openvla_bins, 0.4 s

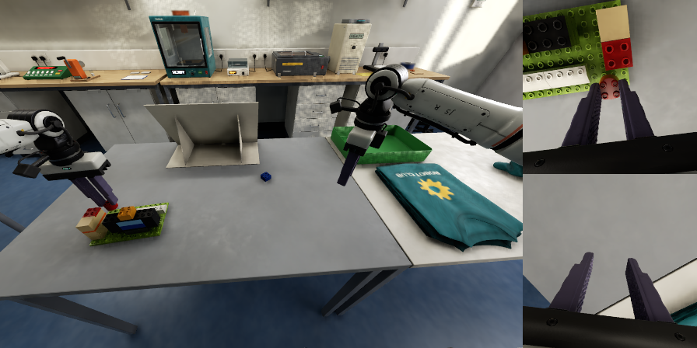R 255 6 529, 0 75 66, 61 -52 59, 45. L -489 85 551, 0 75 66, -98 12 -13, 25. Base. Head -9 41. Camera 495, 0 -75 -66

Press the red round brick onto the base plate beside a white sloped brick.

128 128 128 128 128 128 89 128 135 134 128 128 128 0 128 128 128 128 128
